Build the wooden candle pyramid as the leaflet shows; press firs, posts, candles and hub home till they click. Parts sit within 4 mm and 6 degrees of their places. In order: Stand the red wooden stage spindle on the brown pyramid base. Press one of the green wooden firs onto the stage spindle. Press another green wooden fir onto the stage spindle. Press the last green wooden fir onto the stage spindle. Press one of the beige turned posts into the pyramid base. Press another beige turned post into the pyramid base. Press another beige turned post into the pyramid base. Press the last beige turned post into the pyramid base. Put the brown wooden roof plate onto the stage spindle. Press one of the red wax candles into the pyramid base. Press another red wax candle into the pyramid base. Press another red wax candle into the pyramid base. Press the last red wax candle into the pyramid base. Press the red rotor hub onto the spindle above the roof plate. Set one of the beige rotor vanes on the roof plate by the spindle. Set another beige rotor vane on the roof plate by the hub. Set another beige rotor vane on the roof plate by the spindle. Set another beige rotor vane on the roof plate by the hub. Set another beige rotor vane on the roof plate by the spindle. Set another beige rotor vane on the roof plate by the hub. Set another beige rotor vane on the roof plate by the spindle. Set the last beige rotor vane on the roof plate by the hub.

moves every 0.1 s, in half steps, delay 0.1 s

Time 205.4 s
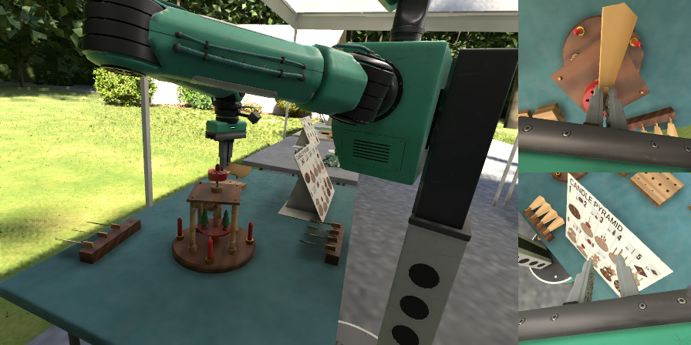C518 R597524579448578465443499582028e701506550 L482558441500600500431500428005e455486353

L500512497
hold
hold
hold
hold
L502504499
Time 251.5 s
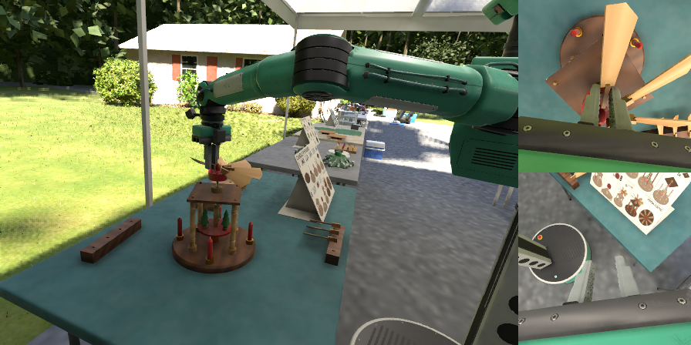C518 R678524587448578465443499582028e781506558 L470562453500600500570499571013e530489383

L520456503e502474499
L543466511500496500500
L569478522499490498500
L589490525499488498500
L599498525499486498500
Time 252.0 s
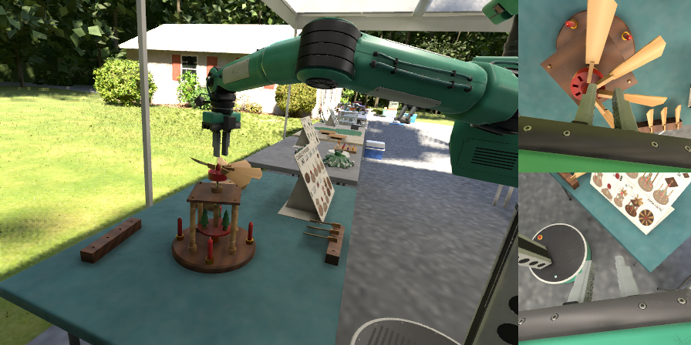C518 R678524587448578465443499582028e781506558 L479553456501600500567500574022e531483380

L604506522499484498500e504490488
L604512519498484497500e503492493
L601520514498486497500e501500494
L600528510499484496500e501502494
L598536504500484497500e501504494
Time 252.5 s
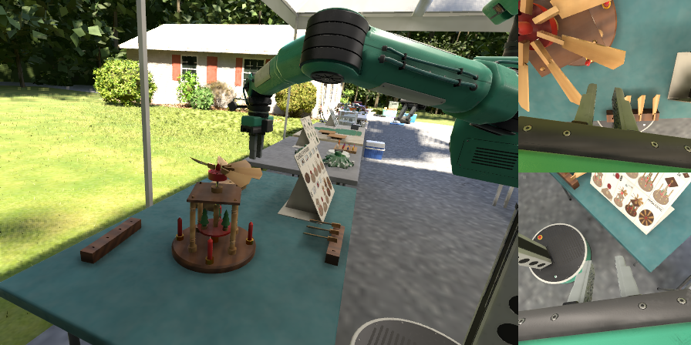C518 R678524587448578465443499582028e781506558 L506555462501600498556501583022e532481375

L595544496500486497500e499512496
L592552491499488496500e498516497
L587558487498488497500
L583562482499490498500
L580564482500492497500
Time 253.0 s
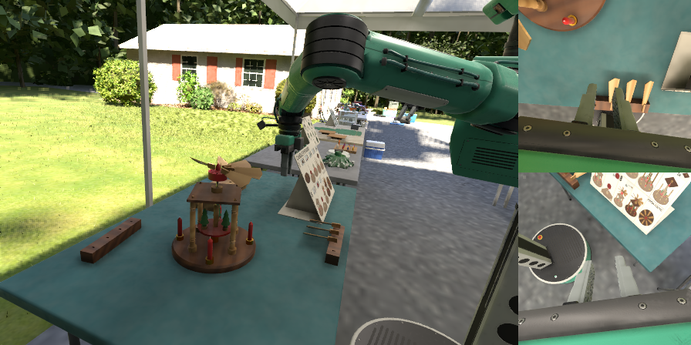C518 R678524587448578465443499582028e781506558 L532568462504600497545501590022e532484374

L579566480502492499500
L577568480500494500500e495524513
L577568480499496498500
L579568483499496498500
L577568484
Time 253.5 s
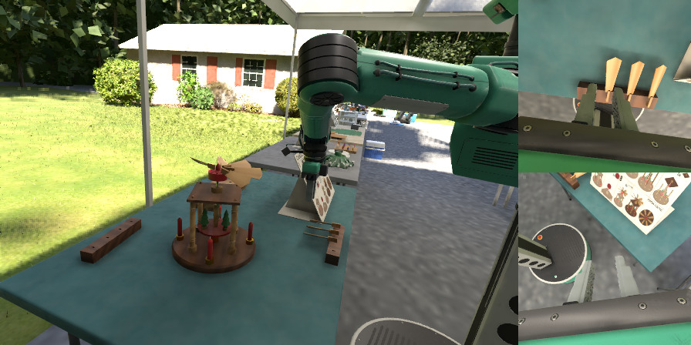C518 R678524587448578465443499582028e781505558 L553586457505600497539501592022e531492376

L577568487502498499500
L566564490
L550562491e498540531
L531554495e499532530
L515544497
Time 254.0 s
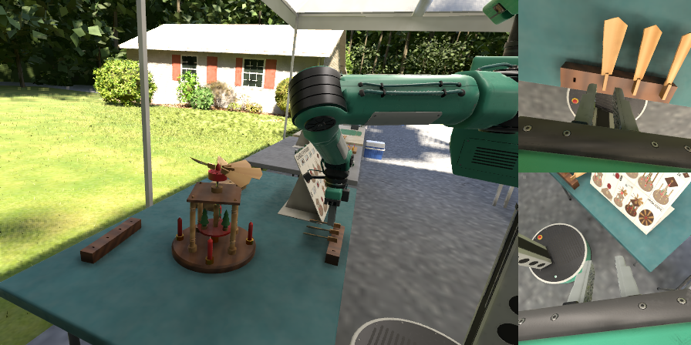C518 R678524587448578465443499582028e781506558 L572605455506600498537500593022e530504384

L505530497
L500512497
L499502498
hold
hold
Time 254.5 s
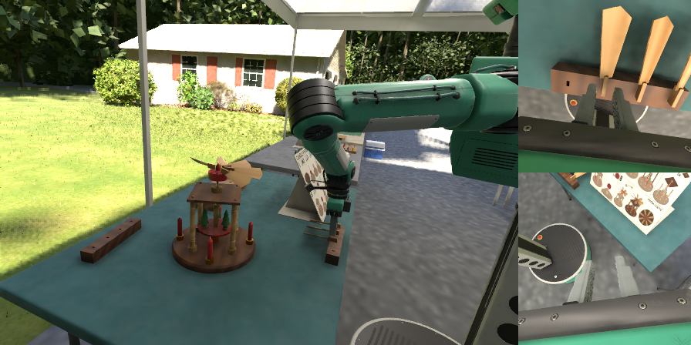C518 R678524587448578465443499582028e781506558 L574612454506600498537500593022e530508387

L500516497
L500532497502500499500
L502534496503500498500
L500526497
L500514497
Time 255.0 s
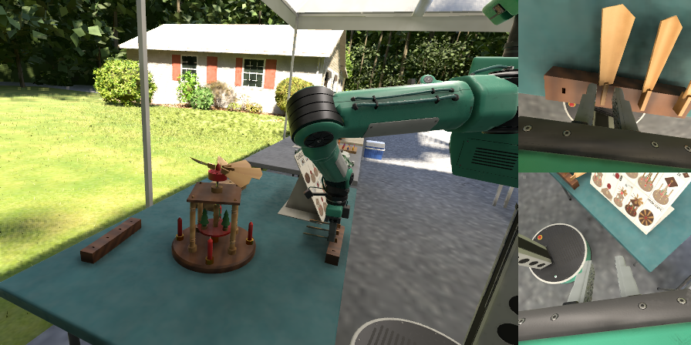C518 R678524587448578465443499582028e781506558 L574618454507600499537499593022e530512387

hold
L500500497
L500500497500500500478
hold
hold
hold
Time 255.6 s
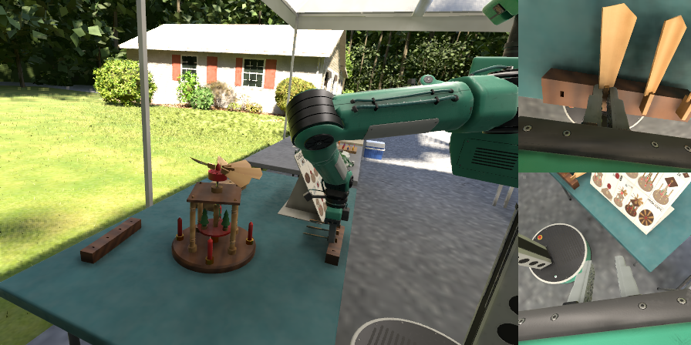C518 R678524587448578465443499582028e781506558 L574619454507600499537498593005e531513387

hold
hold
L502496499501500504500
L502494499500500507500
L502494499501500509500
L500494497503500508500
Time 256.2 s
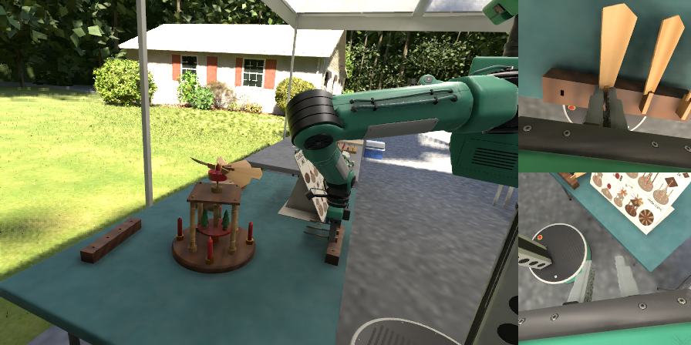C518 R678524587448578465443499582028e781506558 L574618454503600499537500593005e531513388

L500484497502500506500e497486502
L500472497
L500462497
L498454497
L484440502500498500500
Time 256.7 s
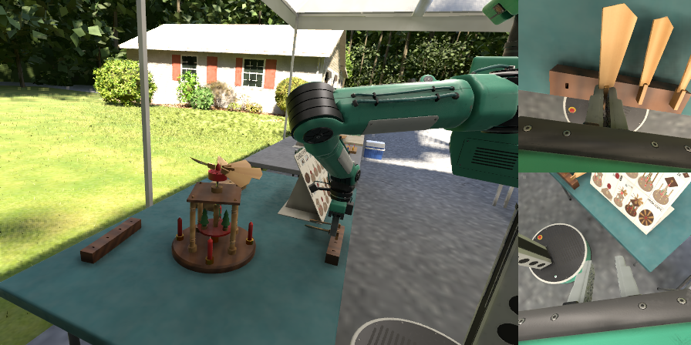C518 R678524587448578465443499582028e781506558 L574612454499600500537500593005e530510388

L467428506500494500500
L453420506500492500500e500444468
Re496502505 L443416506500492500500e502440469
L439414507500492500500e506444467
L436414506500490500500e507450465
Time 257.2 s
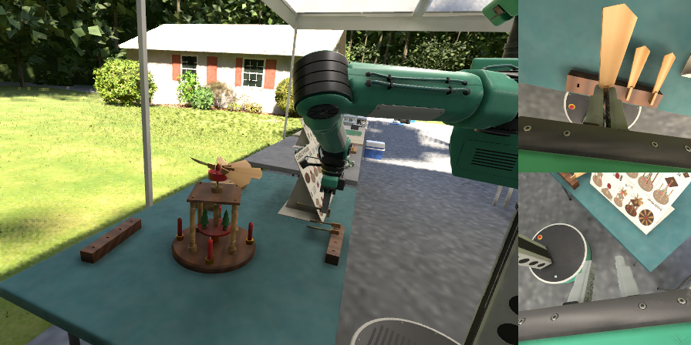C518 R678524587448578465443499582028e781506558 L562591456499600500532500595005e530497380

L433416506500490500500
L432420504500490500500
L428422502500490500500
L422424501500490500500
L418428499500490500500
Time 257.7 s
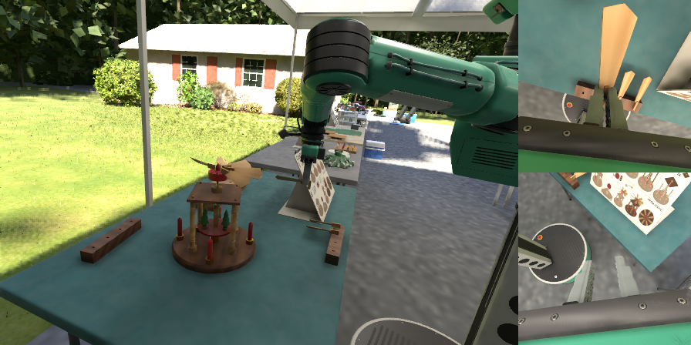C518 R678524587448578465443499582028e782505558 L543569458500600500522500597005e533486370

L416432499500490500500e507470490
L413440495498490501500
L409446493498490501500
L406454489501490502500
L401460485501490502500
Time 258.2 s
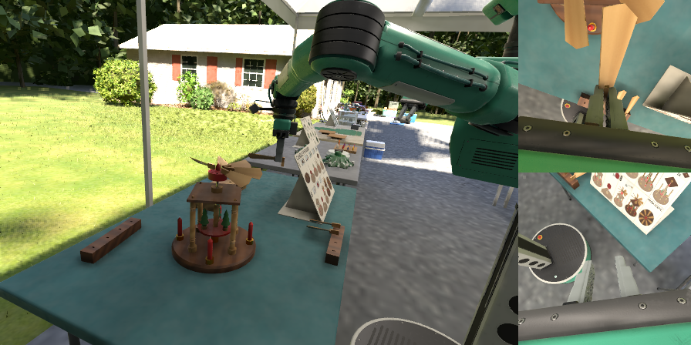C518 R678524587448578465443499582028e782505558 L519553457500600500513500599005e535480367

L398470482500490500500
L398478482500490500500e496496518
L397488480500492503500e493500525
L396496478500492503500e493504527
L398506474500492503500e490510531
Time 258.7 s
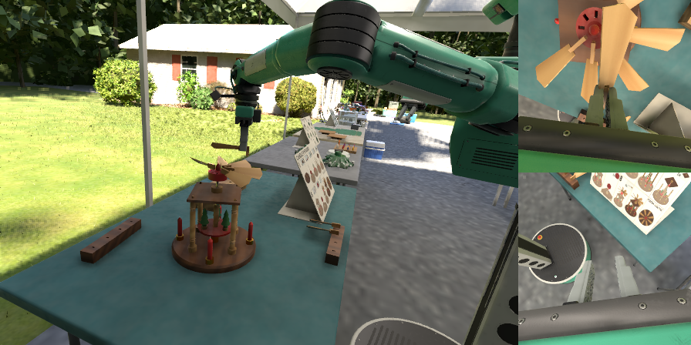C518 R678524587448578465443499582028e782505558 L491547453500600500504500600005e534479370

L401514475500494503500e489514537
L415524477501496502500e487518541
L434528483501496502500
L462532488
L487534495
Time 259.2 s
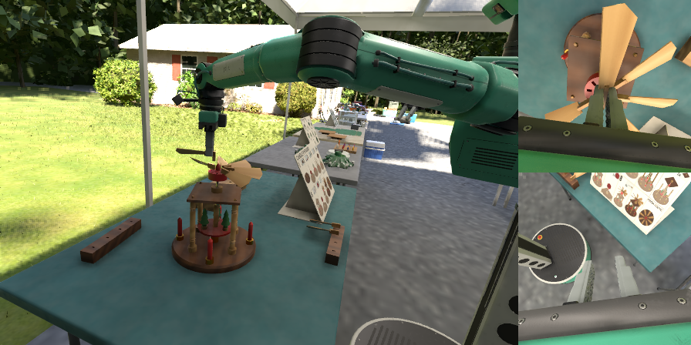C518 R678524587448578465443499582028e782505558 L468553447500600500499500600005e531483378

L499522496
L503506498
hold
hold
hold
hold
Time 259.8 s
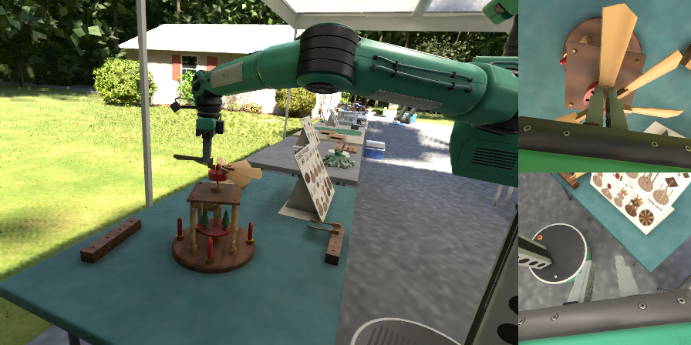C518 R678524587448578465443499582028e782505558 L468557447499600500499500600005e531486379

L502506499
L502514499499502498500
L502516499
L502512499500500500500
L502512496501496502500
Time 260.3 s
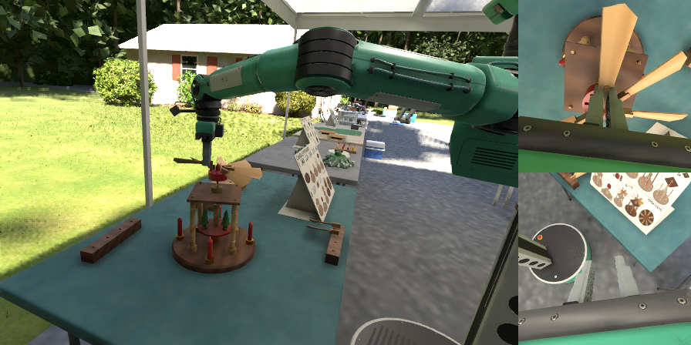C518 R678524587448578465443499582028e782505558 L468560447500600499500501600005e531487380

L502512496500494500500
L502512496500492500500
L502510496500490500500
L501506494
hold
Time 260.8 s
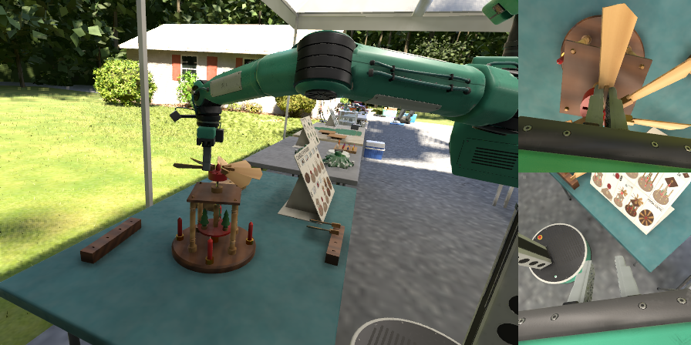C518 R678524587448578465443499582028e782505558 L468563447500600499493501600005e530488380

hold
hold
L502500499500500500510
L502500499500500500508
hold
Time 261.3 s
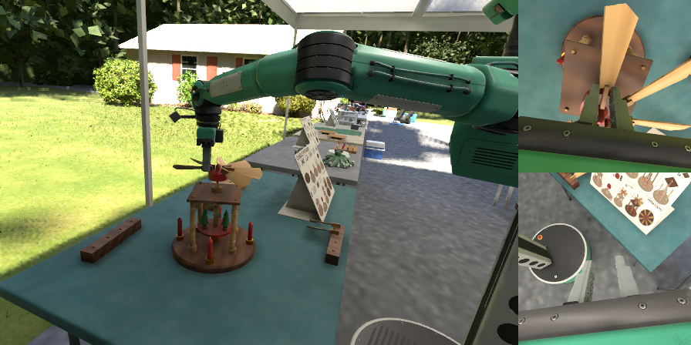C518 R678524587448578465443499582028e782505558 L468563447500600499493501600015e530489380

hold
L500486497
L500466497
L509456499500500500509e503476498
L522456499
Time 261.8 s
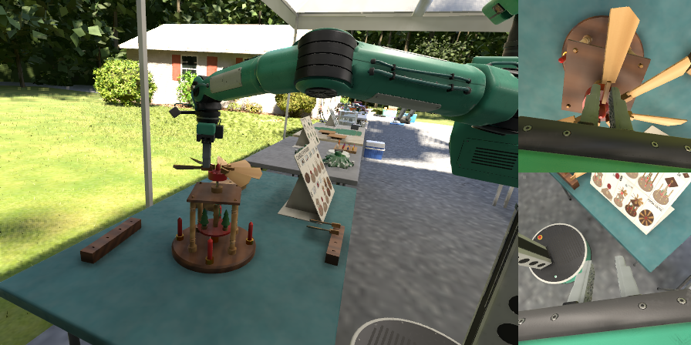C518 R678524587448578465443499582028e782505558 L468559447500600500493500600013e531487380

L543462499
L570474502
L590482502500502500500
L600488502500504500500
L604494505502506499500e512488465
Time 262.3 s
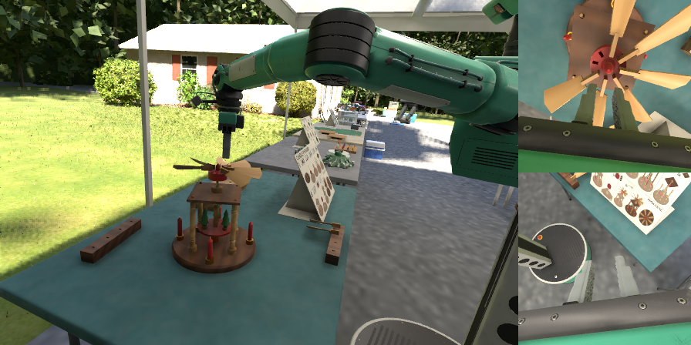C518 R678524587448578465443499582028e782505558 L484551447499600499494501600022e533482371

L603500507500508497500
L602510508500510497500
L601520511500512497500
L598532514499514496500
L593542517499516496500
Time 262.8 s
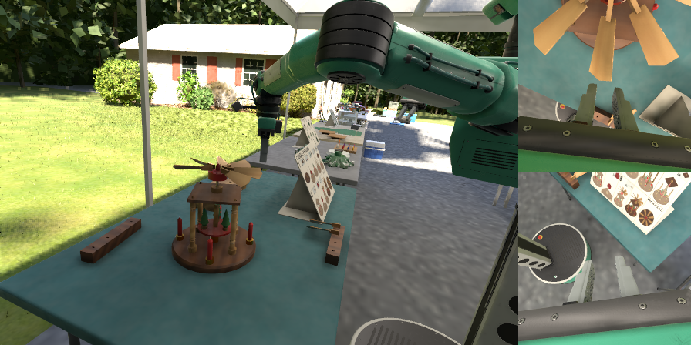C518 R678524587448578465443499582028e782505558 L512554450500600500503500600022e536481362

L589550518500516497500e493508517
L584556518500516497500
L580558519500514497500
L580562519500514497500
L578564520500514497500
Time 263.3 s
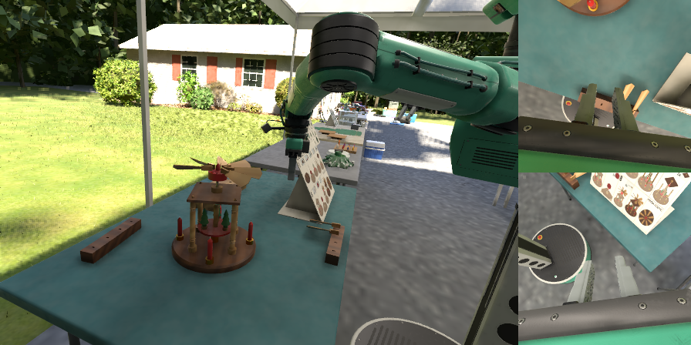C518 R678524587448578465443499582028e782505558 L535569456502600499518501598022e534485367

L577562519500512497500e487522551
L577562519499512498500e487524554
L577562519499512498500e487528558
L578564520500510497500e489532560
L577562519502510499500
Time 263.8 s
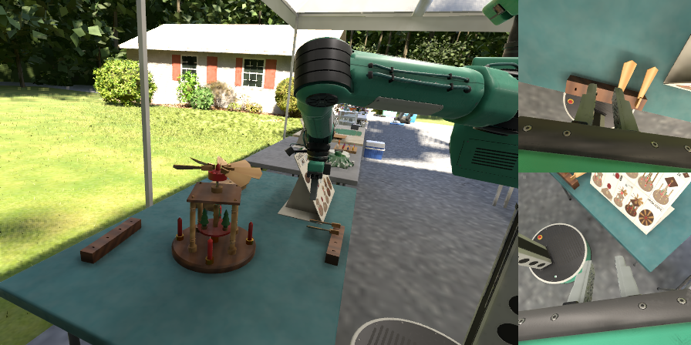C518 R678524587448578465443499582028e781505558 L556586462504600498529501596022e530491380

L579562518502510499500
L578562516502508499500
L565560512500506500500
L549556510500504500500e503540549
L528550505e503532532
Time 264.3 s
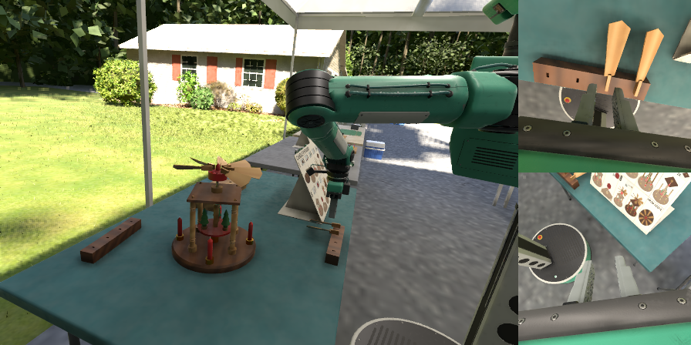C518 R678524587448578465443499582028e782505558 L576603467505600497536501593022e529504397

L512542499502502499500e504528517
L504530495
L500512497
hold
hold
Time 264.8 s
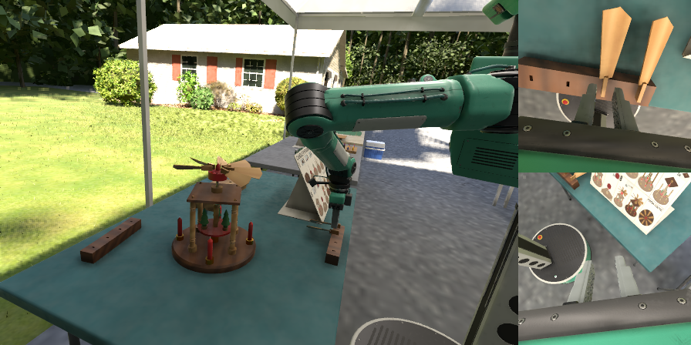C518 R678524587448578465443499582028e782505558 L578612468505600498537500593022e530510402

hold
hold
L500516497502500499500
L502534496
L502536496502498499500
L502526496
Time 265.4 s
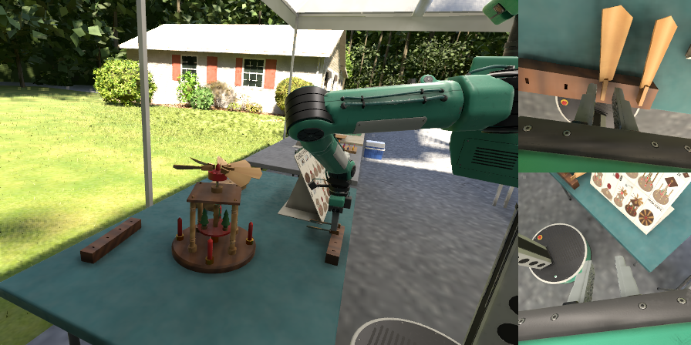C518 R678524587448578465443499582028e782505558 L579615467506600498537500593022e530512402

L500512497
hold
hold
L502500499500500500478
hold
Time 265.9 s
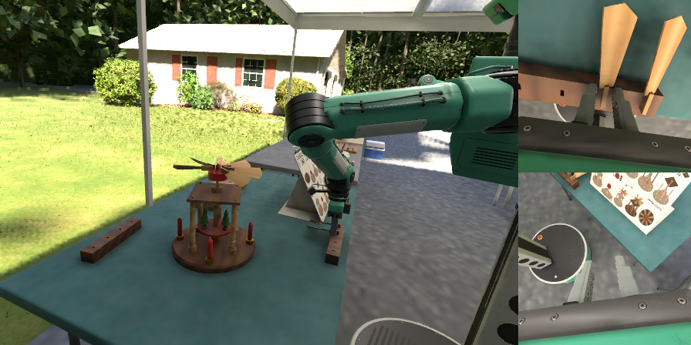C518 R678524587448578465443499582028e782505558 L579619467506600499536499593022e531515402

L500498497
hold
hold
hold
L500498497502500503500
L500496497502500506500
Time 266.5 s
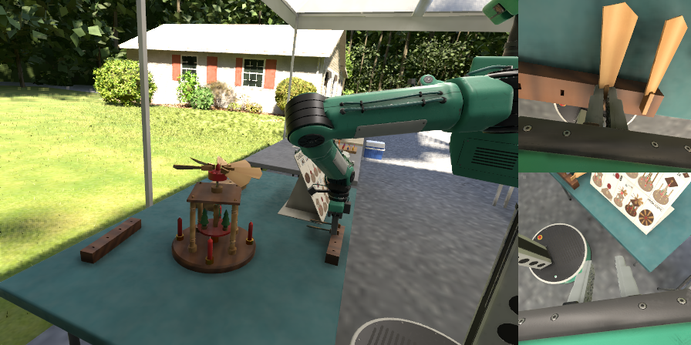C518 R678524587448578465443499582028e782505558 L579619467506600499536499593005e531515402

L500494497501500509500
L502492499501500509500
L502482499e497486507
L500470497500500503500e495476503
L499458498e495472496
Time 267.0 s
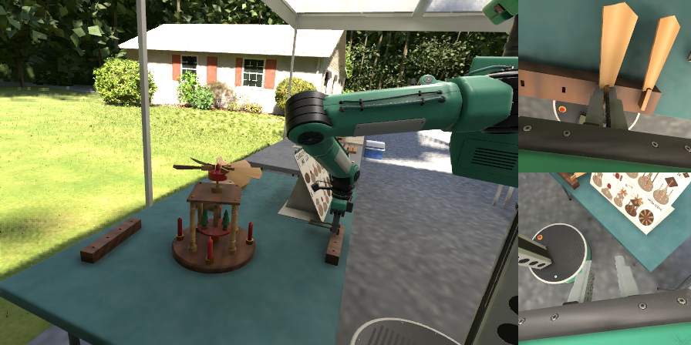C518 R678524587448578465443499582028e782505558 L579616467500600500536500593005e531514403

L493452497e495468489
L474442499e493458476
L453432499500498500500e494450467
L438424500500494500500e494440457
L433420499500490500500
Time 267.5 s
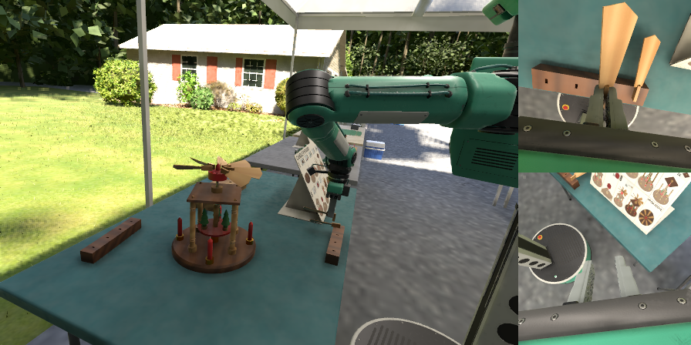C518 R678524587448578465443499582028e782505558 L572601468499600500535500594005e529504398

L429418497500488500500
L428416495500486500500
L429418494500482500500e505452452
L430420491500478500500e507456455
L427420488500474500500e509464454
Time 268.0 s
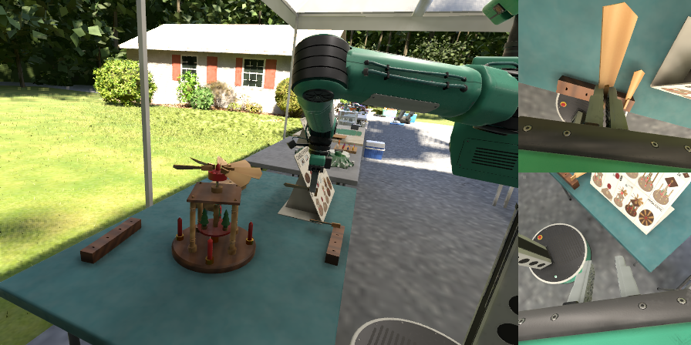C518 R678524587448578465443499582028e782505558 L552578467500600500522500598005e530489384

L425422485500472500500e510470459
L422426480500468500500e511472460
L419430476500462500500
L417438470500460500500
L414444468500458500500
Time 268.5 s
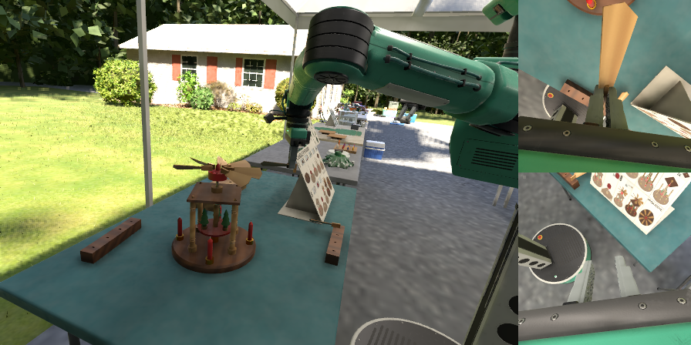C518 R678524587448578465443499582028e782505558 L531559462500600500491500600005e533481372

L408454465498458501500
L404464462500458503500e506492484
L402474462501460502500e505492489
L401482460500462500500e502496496
L401492460500466500500e498504504
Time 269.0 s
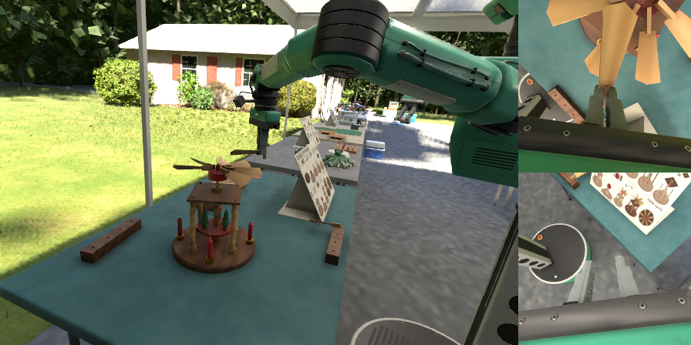C518 R678524587448578465443499582028e782505558 L505549453500600500454500589005e535479366

L399498462500470503500e495506511
L399506462500474503500e491512521
L402512466500476503500e491512526
L416516472501482502500e487512534
L433522479500488503500
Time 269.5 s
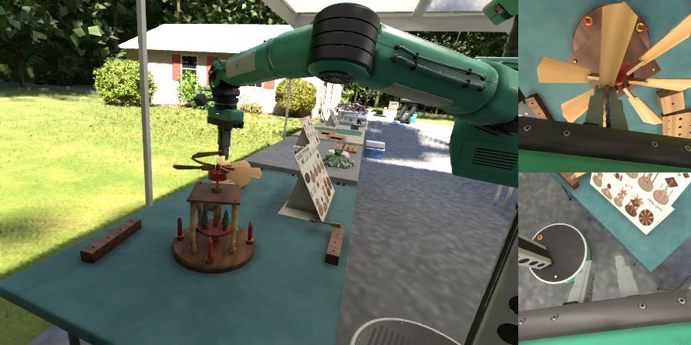C518 R678524587448578465443499582028e782505558 L478550443500600500432500573005e534481369

L462530488500494503500
L487532495
L499520498
L502506499500500500500
hold
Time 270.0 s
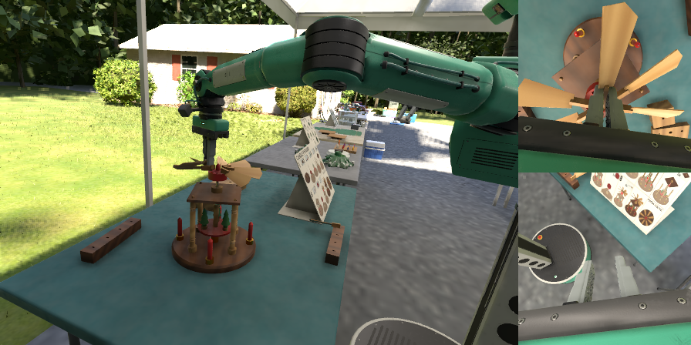C518 R678524587448578465443499582028e782505558 L470556441500600499429500571005e532484373

hold
hold
hold
L503506500
L502512503
L502512503
